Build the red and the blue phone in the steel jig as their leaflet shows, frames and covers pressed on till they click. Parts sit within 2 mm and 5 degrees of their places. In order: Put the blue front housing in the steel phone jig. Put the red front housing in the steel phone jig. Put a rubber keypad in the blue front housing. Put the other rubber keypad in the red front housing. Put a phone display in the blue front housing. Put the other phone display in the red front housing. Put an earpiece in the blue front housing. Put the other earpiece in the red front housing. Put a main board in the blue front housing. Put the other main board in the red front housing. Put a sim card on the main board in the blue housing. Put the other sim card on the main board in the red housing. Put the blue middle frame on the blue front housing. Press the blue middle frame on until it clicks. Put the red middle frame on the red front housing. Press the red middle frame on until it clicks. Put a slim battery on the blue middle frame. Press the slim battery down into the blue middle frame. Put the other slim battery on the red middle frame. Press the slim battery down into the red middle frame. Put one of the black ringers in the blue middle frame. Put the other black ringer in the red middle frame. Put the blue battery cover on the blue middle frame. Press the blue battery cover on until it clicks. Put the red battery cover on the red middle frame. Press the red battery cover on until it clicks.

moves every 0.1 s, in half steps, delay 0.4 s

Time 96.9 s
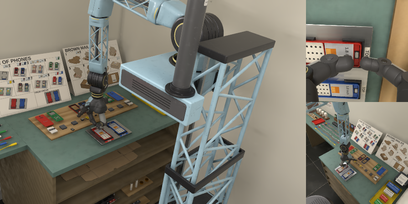C528 R455741615502600499432502574013t500481658i530624657m500517660r470624657e459556608

R502486602502552501500
R504490603502552501500e472530475
R506494604502550501500e478540482
R506494604503550499500e488544494
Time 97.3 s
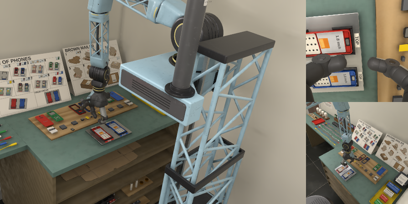C528 R456736627501600499449501586037t500469658i530624657m500529660r470624657e455554603

R506498604503552499500e496548503
R505500606504552500500e504552511
R506504604504552500500e507556513
R504504603504552500500e512558517
